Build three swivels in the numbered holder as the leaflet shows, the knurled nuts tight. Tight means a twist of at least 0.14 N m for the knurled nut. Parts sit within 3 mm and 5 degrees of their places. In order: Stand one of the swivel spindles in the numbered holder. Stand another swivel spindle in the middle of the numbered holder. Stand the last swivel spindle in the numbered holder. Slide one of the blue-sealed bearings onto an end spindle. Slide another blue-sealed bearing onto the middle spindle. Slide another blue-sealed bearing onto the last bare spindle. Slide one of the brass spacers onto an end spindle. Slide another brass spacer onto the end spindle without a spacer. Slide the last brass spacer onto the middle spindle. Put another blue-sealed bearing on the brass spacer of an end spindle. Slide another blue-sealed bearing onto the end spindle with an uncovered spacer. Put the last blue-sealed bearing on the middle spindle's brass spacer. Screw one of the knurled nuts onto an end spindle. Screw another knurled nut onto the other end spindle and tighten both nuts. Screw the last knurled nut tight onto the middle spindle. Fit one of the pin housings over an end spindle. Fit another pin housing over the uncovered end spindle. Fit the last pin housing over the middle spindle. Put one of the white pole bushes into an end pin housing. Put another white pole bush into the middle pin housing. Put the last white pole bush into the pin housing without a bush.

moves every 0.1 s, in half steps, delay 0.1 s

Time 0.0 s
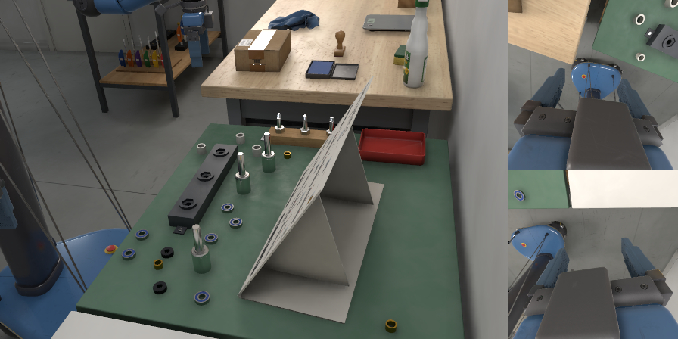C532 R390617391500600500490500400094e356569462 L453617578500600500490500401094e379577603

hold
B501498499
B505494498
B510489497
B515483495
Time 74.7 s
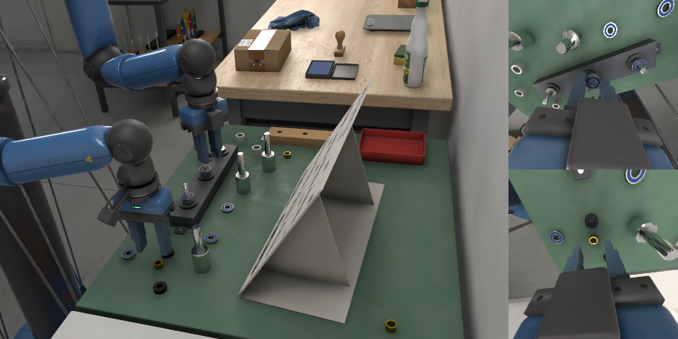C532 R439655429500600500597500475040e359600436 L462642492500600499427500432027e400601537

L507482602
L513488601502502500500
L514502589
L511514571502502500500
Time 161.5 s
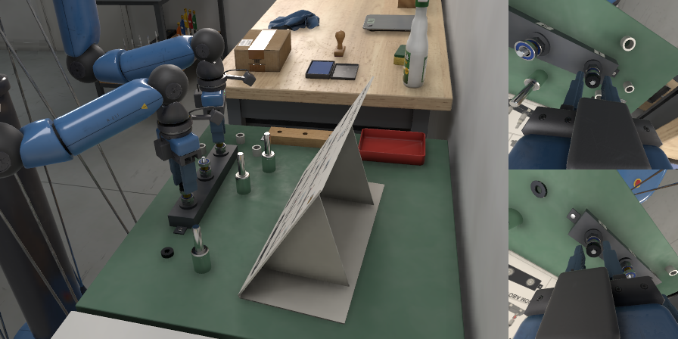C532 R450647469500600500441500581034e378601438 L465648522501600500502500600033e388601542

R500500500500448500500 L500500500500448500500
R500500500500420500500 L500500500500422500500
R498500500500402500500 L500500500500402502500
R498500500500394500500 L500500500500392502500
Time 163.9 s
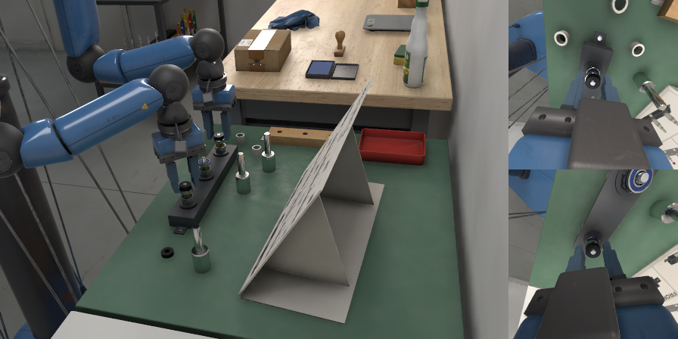C532 R450647469500600500587500550034e378601438 L465648522500600500599500487033e388601542

R500500500500390500500 L500500500500392500500
R500500500500392500500 L500500500500392500500
R500500500500396500466 L500500500498394500467
R500498500500412500500 L500500500498412500500
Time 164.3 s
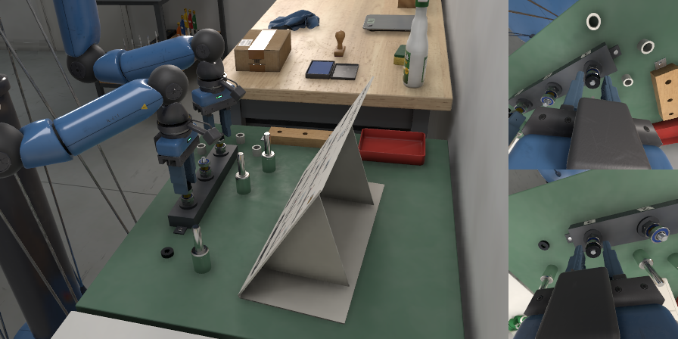C532 R450648469500600500531500595034e378601438 L465648522500600500583500556033e388601542

R500498500500434500500 L498498500500434500500
R500500500500464500500 L500498500500464500500
hold
hold
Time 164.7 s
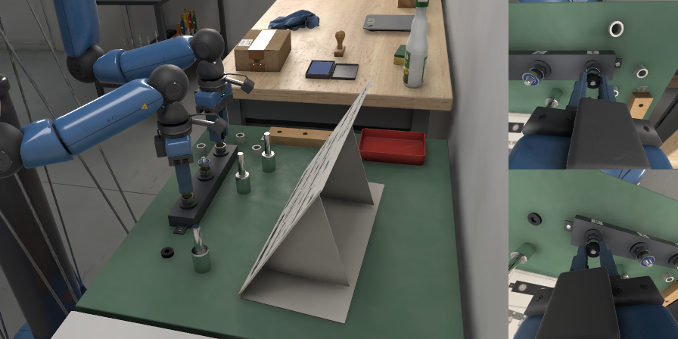C532 R450648469500600500482500598024e378601438 L465648522500600500545500589023e388601542

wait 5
L500498500
hold
hold
R500500500500524500500 L500498500500524500500
R500500500500550500500 L500498500500550500500
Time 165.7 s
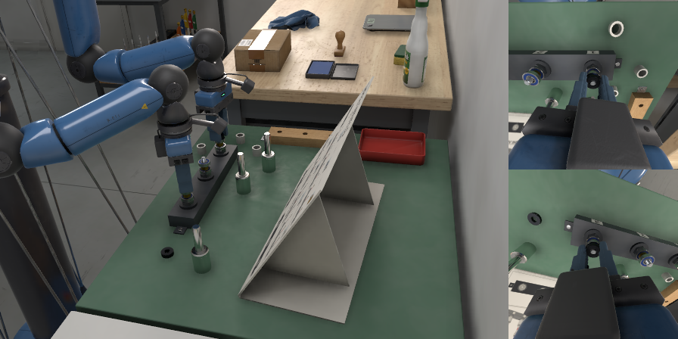C532 R450648469500600500484500599023e378601438 L465648522500600500547500588023e388601542

R500500500500574500500 L500498500500574500500
R500500500500590500500 L500498500500590500500
R500500500500598500500 L500498500500598500500
R500500500500602500500 L500498500500602498500
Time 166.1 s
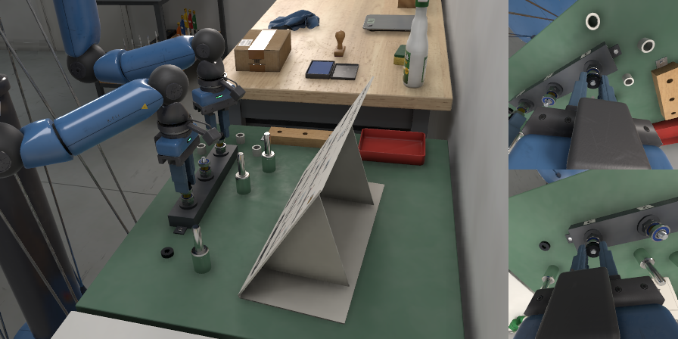C532 R450648469500600500542500591023e378601438 L465648522500600500589500546023e389601541

R500500502500602500500 L500498500500602498500
R500500502500600500500 L500498500502600500500
R500500502500600500500 L500498502502600500500
R500500502500602500500 L500498502500602500500
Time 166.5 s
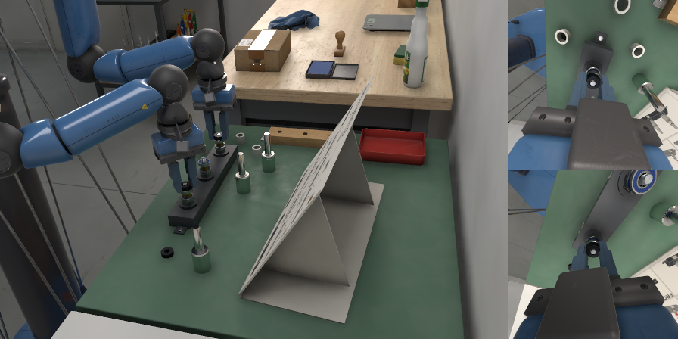C532 R450648469500600500593500536023e378601438 L465648522500600500596500472023e389601541

R500500502500602500500 L500498502500602500500
R500498502500600498500 L500498502500602500500
R502498502500600498500 L500498502502600500500
R502498500502600500500 L500498500502600498500
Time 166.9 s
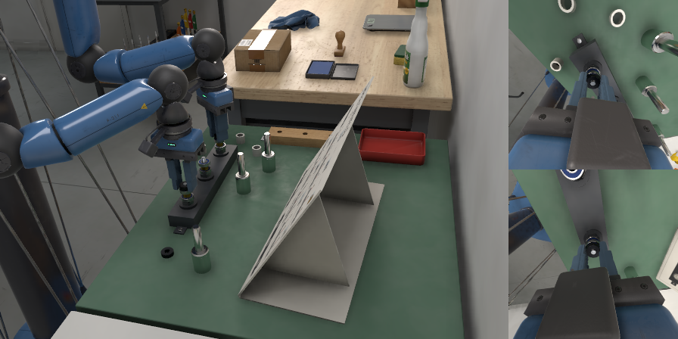C532 R450648469500600499592500460023e378601438 L465648522500600499548499412023e389601541

R502500500502600500500 L500498500502600498500
R500500500500602500500 L500498502500600500500
R500498500498602498500 L500498502500602500500
R500498500500600500500 L500498502502602500500
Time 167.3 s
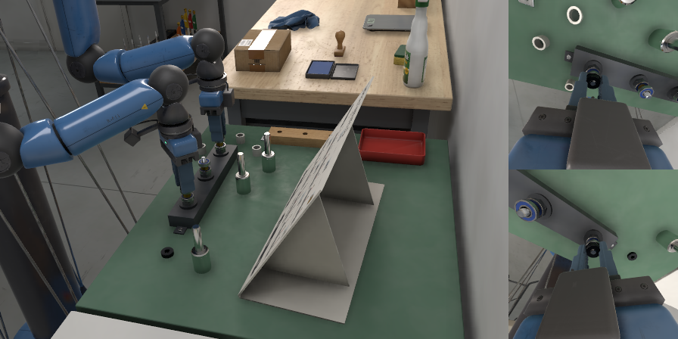C532 R450648469500600500538500408023e378601438 L465648522500600499474499403023e388601542

R502498500500600500500 L500498502502602498500
R500498500500602500500 L500498500502600498500
R500498500500602498500 L500498500502600498500
R500498500500602500500 L500498502502602500500
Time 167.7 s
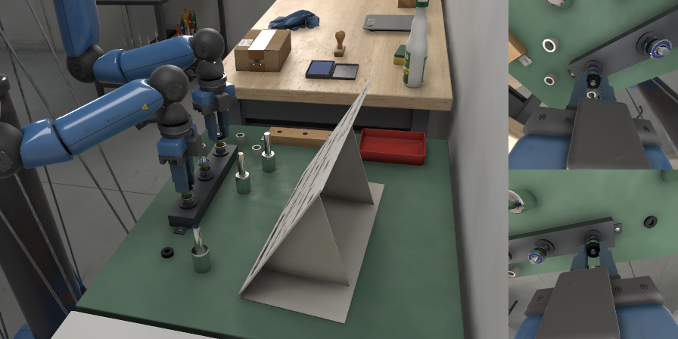C532 R450648469500600500473500404023e378601438 L465648522500600499420500440023e388601542

R500498500500604500500 L500498502500604500500
R500500500500606500500 L500498500500606500500
R498500500500602500500 L500498500500602498500
R500500502500594500500 L500498500500594498500
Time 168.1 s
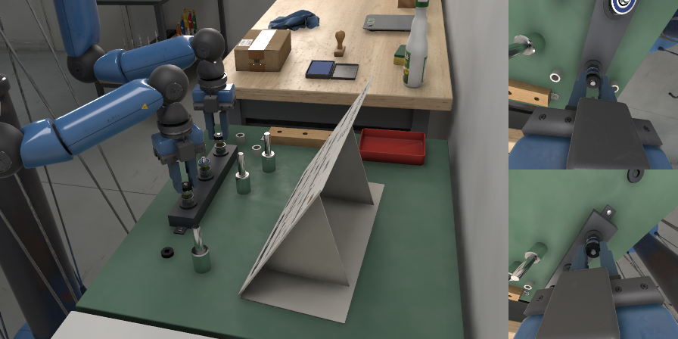C532 R450648469500600500409500460024e378601438 L465648522500600500403500524024e389601541

R500500500500584500500 L500500500500584500500
R500498500500574498500 L500500500500576500500
R500498500500562498500 L500500500500562500500
R500500500500552500500 L500500500500550500500
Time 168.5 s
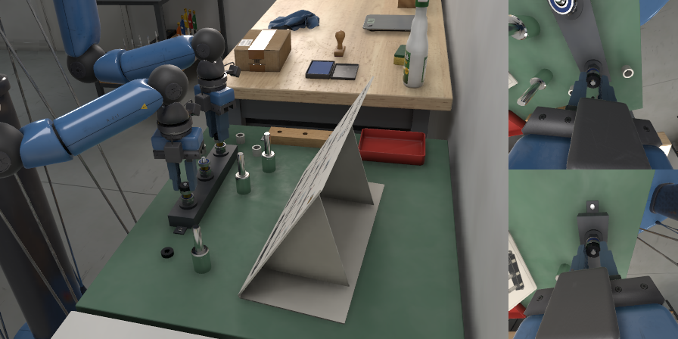C532 R450648469500600500402500518024e378601438 L465647522500600500434500575024e389601541

R500500500500538500500 L498500500500538500500
R500500500500526500500 L498500500500526500500
R500500500500516500500 L500500500500516500500
R500500500500508500500 L500500500500508500500
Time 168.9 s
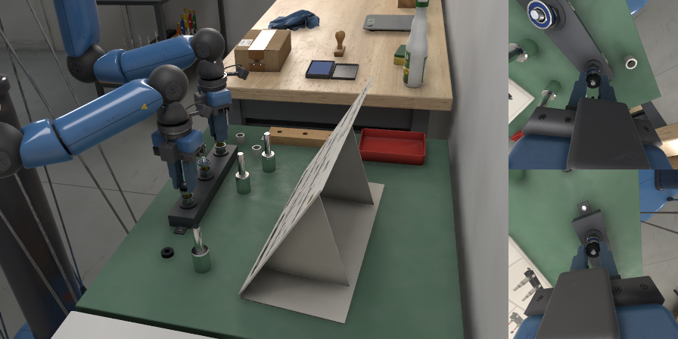C532 R450648469500600500409500543024e378601438 L465647522500600500454500589024e389601541

L500500500500504500500
hold
hold
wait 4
R500500500500494500500 L498500500500494500500
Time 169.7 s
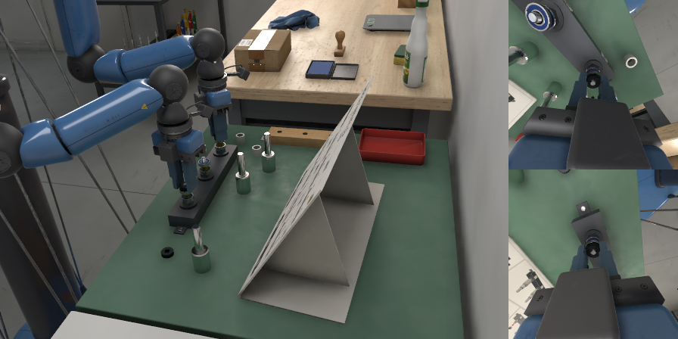C532 R450648469500600500410500544023e378601438 L465647522500600500456500590024e389601541

R500500500500488500510 L498500500500488500510
R500498500500490500500 L500500500500490500500
hold
hold
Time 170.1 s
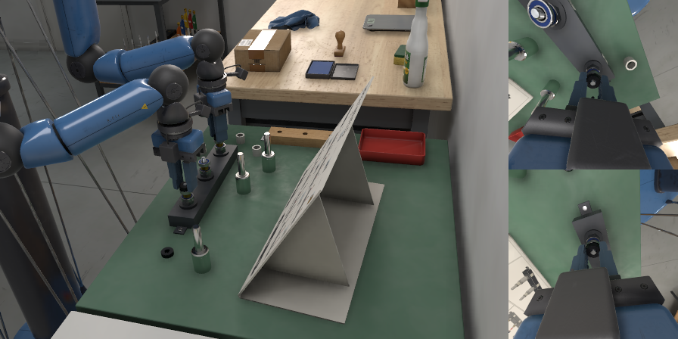C532 R450648469500600500408500539023e378601438 L465648522500600500451500587024e388601542

hold
R500500500
R500500500500496500507 L500500500500496500506
R500500500500478500500 L500500500500480500500
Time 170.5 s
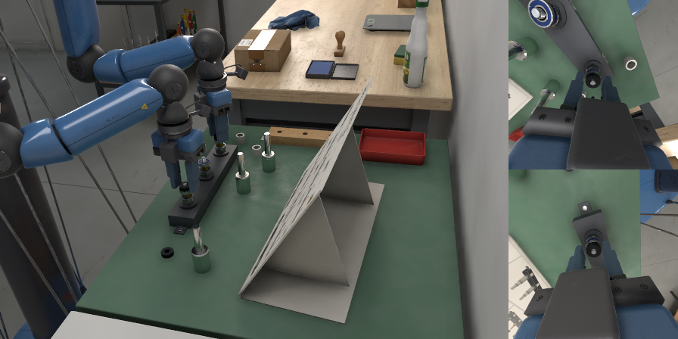C532 R450648469500600500408500538039e378601438 L465648522500600500450500587039e388601541

R500498500500454500500 L500498500500460500500
R500498500500430500500 L498498500500440500500
R500498500500412500500 L498498500500424500500
R500498500500404500500 L500498500500416500500
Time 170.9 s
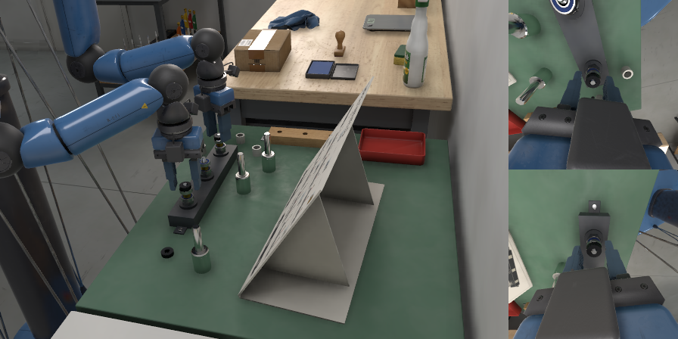C532 R450647469500600500400500498040e378601438 L465647522500600500423500564040e388601542

R500496500500404500500 L500496500500414500500
R500496500500404500500 L500496500500414500500
R500498500500402500500 L500498500500416502500
R498498500500402500500 L500498500500416502500
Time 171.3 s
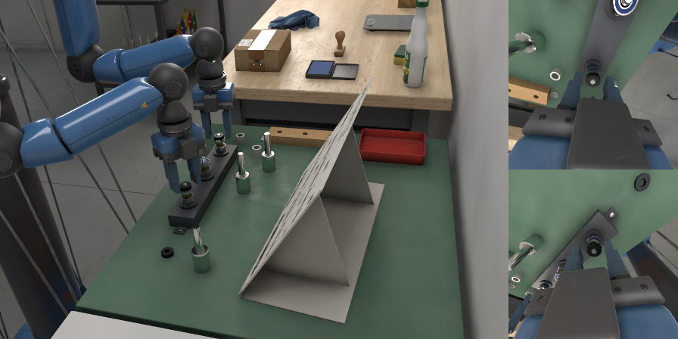C532 R450647469500600500427500431040e378601438 L465647522500600500400500504040e388601542

R498498500500404500500 L500496500500414500500
R500498500500404500500 L500496500500414500500
R500498500500402500500 L500498500500414500500
R500496500500402500500 L500498500500414500500
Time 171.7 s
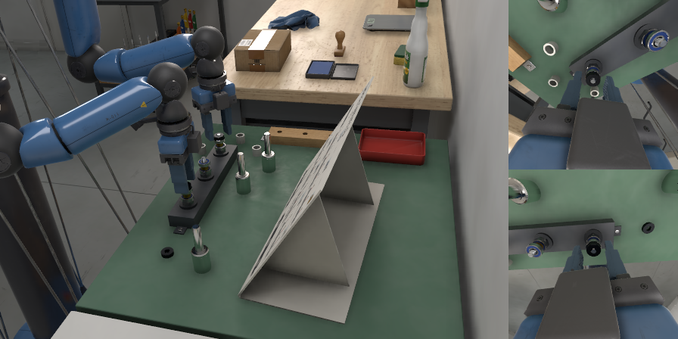C532 R450646469500600500493500400040e378601438 L465646522500600500418500442040e389601541

R500496500500404500500 L500498500500416500500
R500498500500404500500 L500496500500416500500
R500498500500406500500 L500496500500418500500
R500498500500422500500 L500498500498432500500
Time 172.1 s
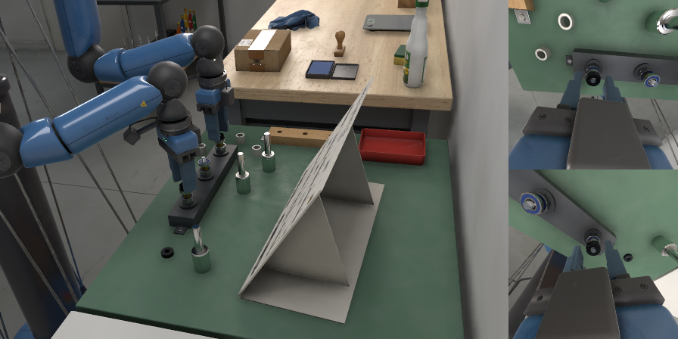C532 R450646469500600500562500422040e378601438 L465646522500600500470500405040e389601541

R500498500500442500500 L500498500498448500500
R500498500500468500500 L500500500500472500500
L500500500
hold
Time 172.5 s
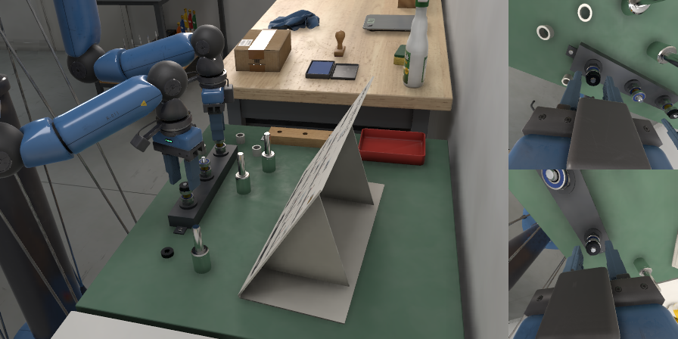C532 R450645469500600500586500449040e378601438 L465646522500600500501500400040e389601541

L498498500500500500500
hold
L500500500
R500498500500500500516 L500498500500500500507
R504486494502500498500 L498488492
R511470486506500496500 L495480480500496500500
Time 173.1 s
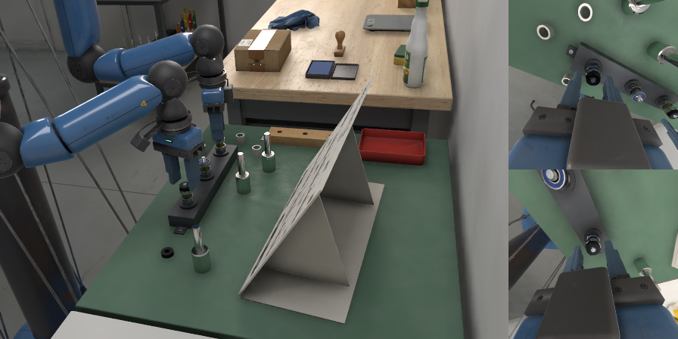C532 R450645469500600500586500449040e378601438 L465645522500600500501500400040e389601541

R524460465512502493500 L486480453500492500500
R539454444519504489500 L479486425500490500500
R549454430523504485500 L474492409500488500500
R554454422523502485500 L472496401500486500500
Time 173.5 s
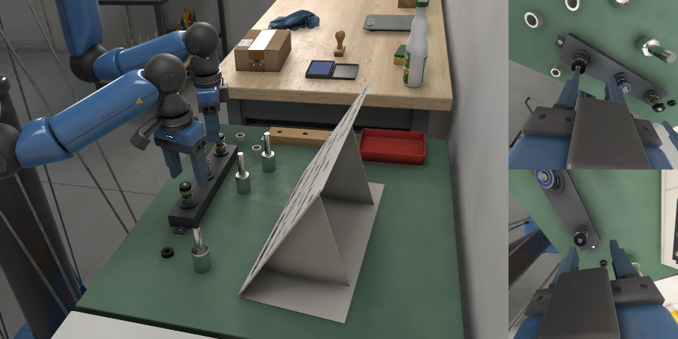C532 R456637462505599510585500447056e378601437 L462642512500600500507500400047e390601542

R556456422523504485500 L473500397500486500500
R556456422523504485500 L473502397498486502500
R556458422523504485500 L473502399498486502500
R556458422523504483500 L471502399498486500500
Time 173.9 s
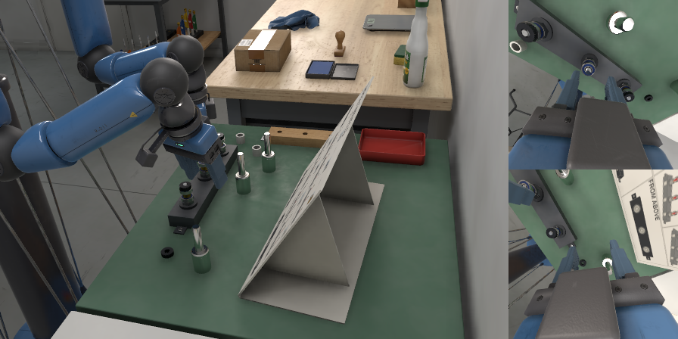C532 R466628447516595525584500445056e383600434 L457641493501600501516501401047e396601540

R554458422523504483500 L471502397498486500500
R549458426521504485500 L473502397498486500500
R537468444515502489500 L473504397498486502500
R524480463510502492500 L473508397498486502500
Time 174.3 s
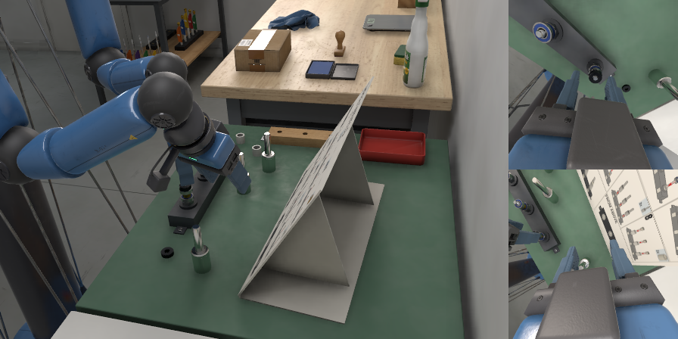C532 R479618428529586543582500443056e393598427 L450642468501600501527500404047e403601530

R513490483 L472516401498486500500
L474526407498486500500
R500498502 L477538425498488500500
L484546445498490500500
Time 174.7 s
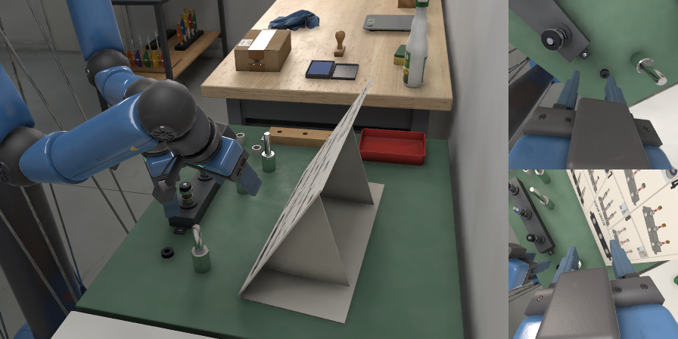C532 R483615423532582546582500443056e396597424 L444646446500600501537500407047e408598517

L493544468498492500500
L499534486
L500518496500498500500
L500506500
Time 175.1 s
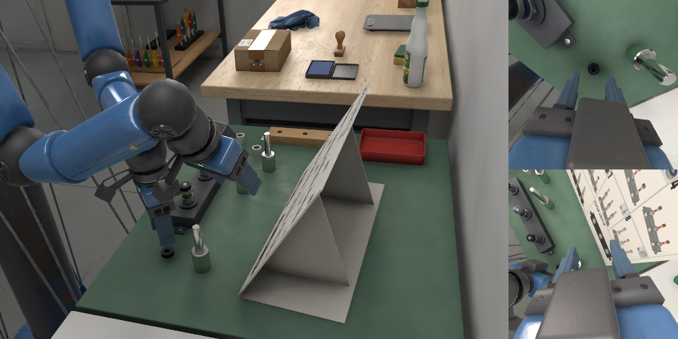C532 R483615423532583546582500442056e396597424 L442655438500600500543500410047e409596511

hold
hold
L500512500
L500528502498500500500
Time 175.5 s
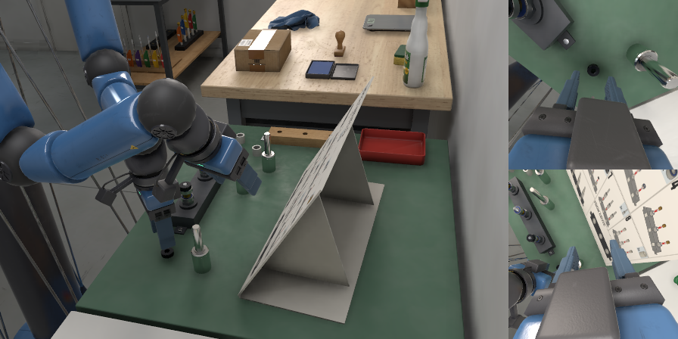C532 R483615423532583546582500442056e396597424 L442656438501600500543500410047e409596511

L500538502
L500540502500500502460
L500530500500500500460
L500520500500500500460
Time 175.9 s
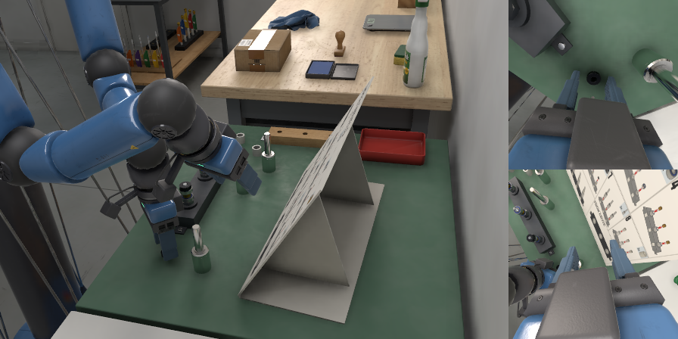C532 R483615423532583546582500442056e396597424 L442663438500600500543500410047e409596511

L498510500
L500502500498500500460
L500500500500500500470
hold
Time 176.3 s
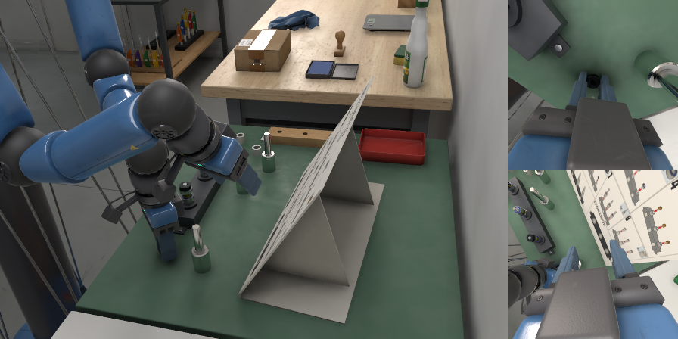C532 R483615423532583546582500442056e396597424 L442666438500600500543500410023e410596511

hold
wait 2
L500480502500496500500
L500458504500492500500
L503436514500488500500
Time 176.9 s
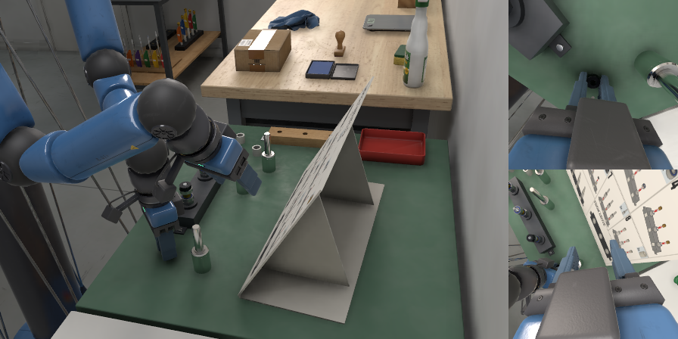C532 R483615423532583546582500442056e396597424 L442664438500600500544500410023e410596511

L507422528500484500500
L514424549500480500500
L519438567500480500500
L522456585502480500500
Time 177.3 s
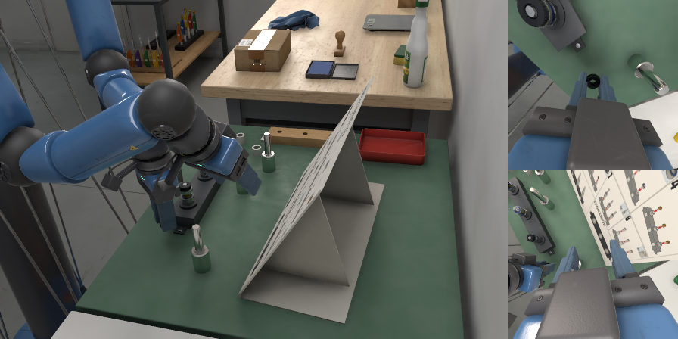C532 R483615423532583546582500442056e396597424 L444649444500600499554499416023e408598516

L526470597502478500500
L527484601502476500500
L529494603502478500500
L529498605502478500500
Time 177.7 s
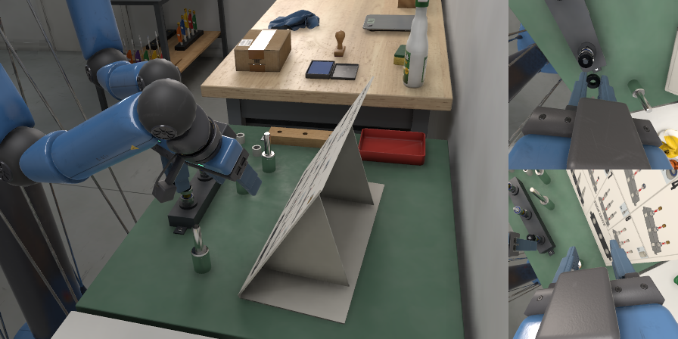C532 R483615423532583546582500442056e396597424 L449642464500600499568499426023e404600529

L527500603502478500500
L526504595502480500500
L522508583500482500500
L517512561500486498500
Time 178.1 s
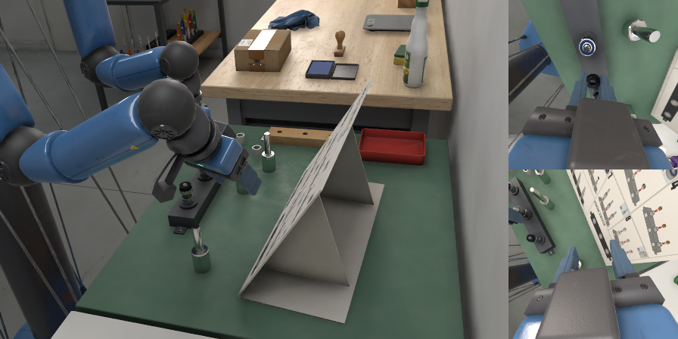C532 R483615423532583546582500442056e396597424 L455642487499600499579500438023e397601539

L512512539502492498500
L505508518502496500500
hold
hold
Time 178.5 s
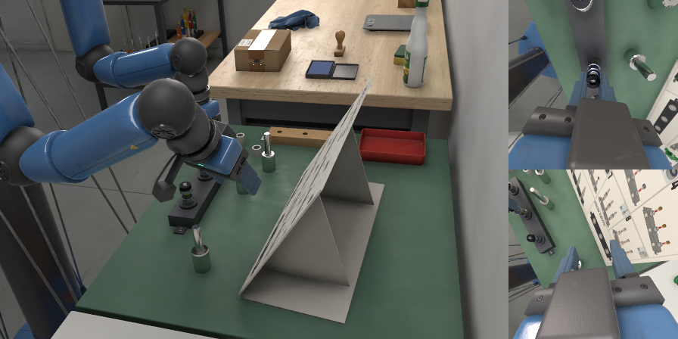C532 R483615423532583546582500442056e396597424 L458644496500600499583500444023e394601541

L500500500
hold
L500504500
L500506498
L500508498
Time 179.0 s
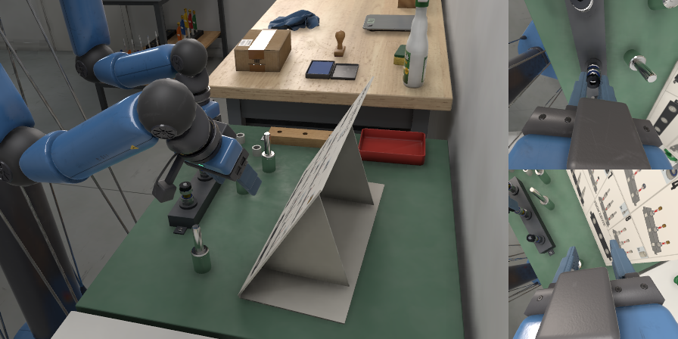C532 R483615423532583546582500442056e396597424 L458645496500600500583500444023e394601541

L500508500
L500508500
L500506500
L500504500
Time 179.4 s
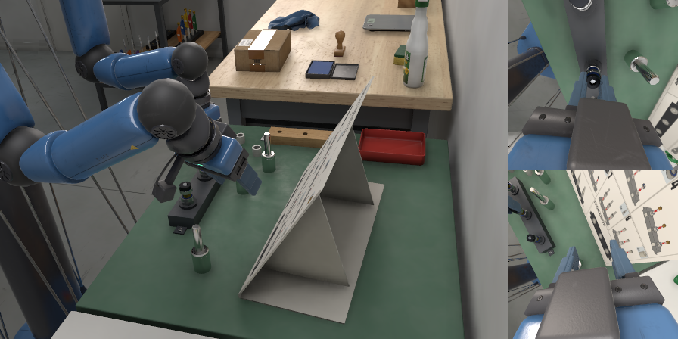C532 R483615423532583546582500442056e396597424 L458646496500600500583500444023e394601542

hold
hold
R494502502498504502500
R484506503496508504500
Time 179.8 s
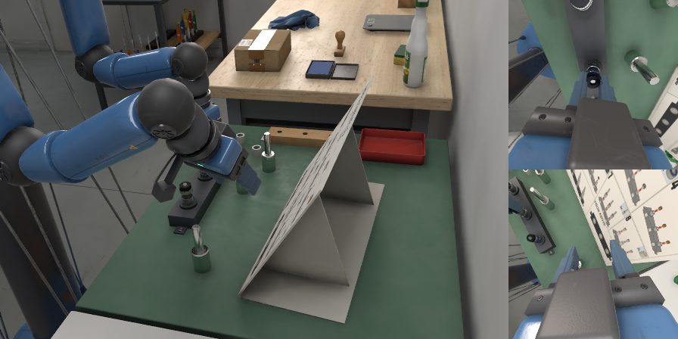C532 R483615423532583546582500442056e396597424 L458646496500600500583500444023e394601542

R472518507492514506500
R464532508490522508500
R458540510487526511500
R456544510487526513500
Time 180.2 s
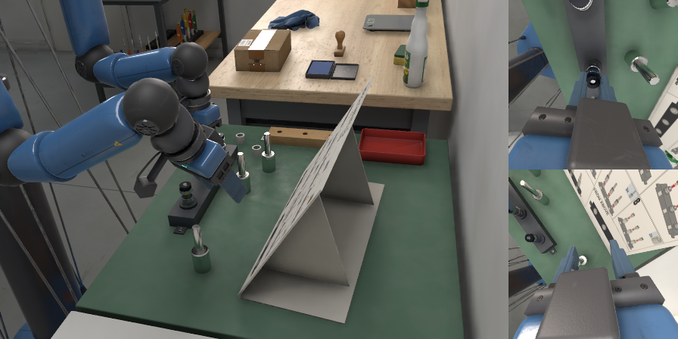C532 R476620424533587536573500432056e389599428 L458646496500600500583500444023e394601542

R456548508489526514500
R458548508489526514500
R462548508489524512500
R466544506491522512500
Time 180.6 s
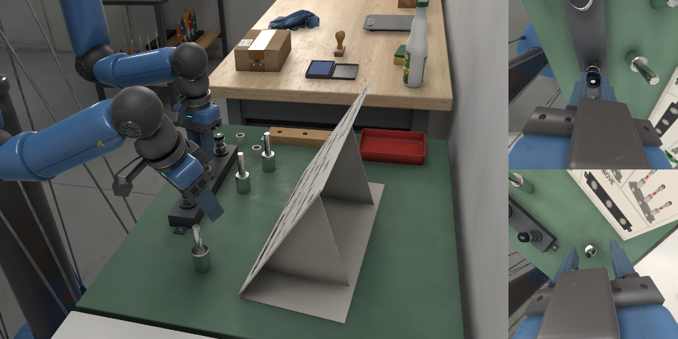C532 R467629426530592523560500420056e377601433 L458646496500600500583500444023e394601542

R476534505494516510500
R488524501496510508500
hold
R500504500500502500500
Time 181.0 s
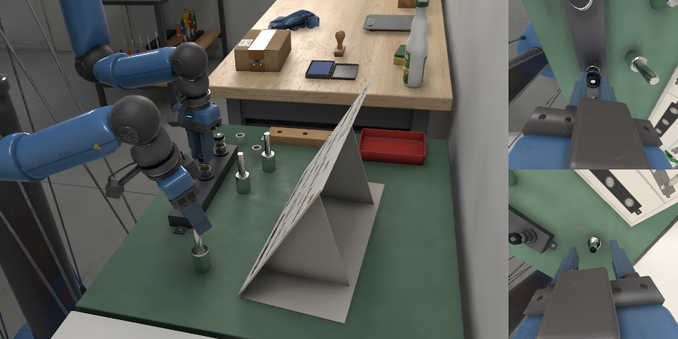C532 R462638427526596514549500413056e371601435 L458646496500600500583500444023e394601542

hold
hold
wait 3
R502498500
hold
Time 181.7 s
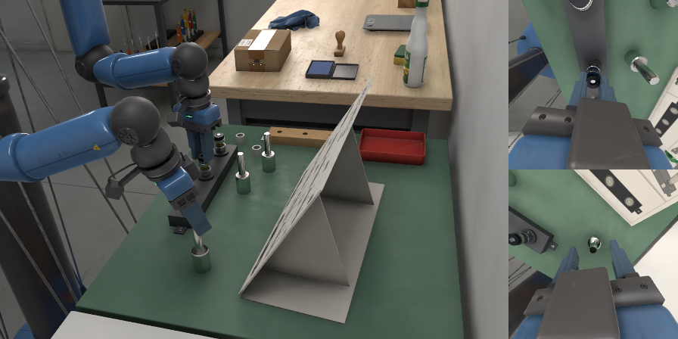C532 R462638427526595514548500413056e370601435 L458646496500600500583500444023e394601542

hold
hold
L500504500500526500500
L500504500500554500500
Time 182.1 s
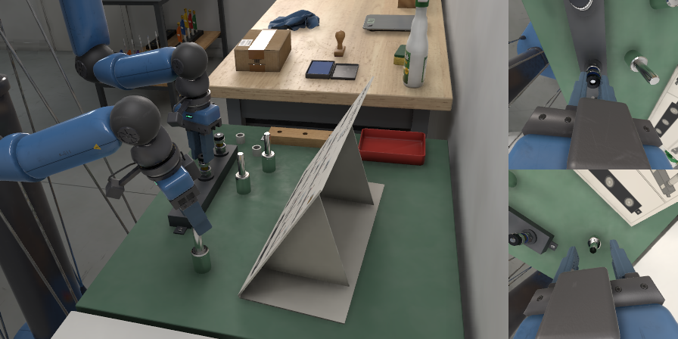C532 R462638427526595514548500413056e371601435 L458646496500600500583500444023e394601542

L500504500500578500500
L500504500500598500500
L500504500500606498500
L500504500500608498500
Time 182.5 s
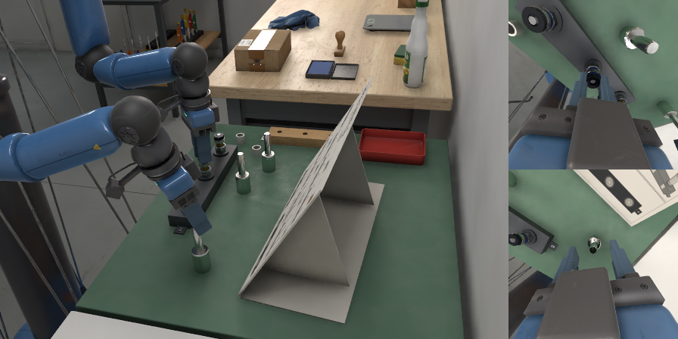C532 R462638427526595514548500413056e371601435 L458646496500600500531500405023e394601542

L500504500500608500500
L500504500500608500500
L500504500500608500500
L500504500500608500500
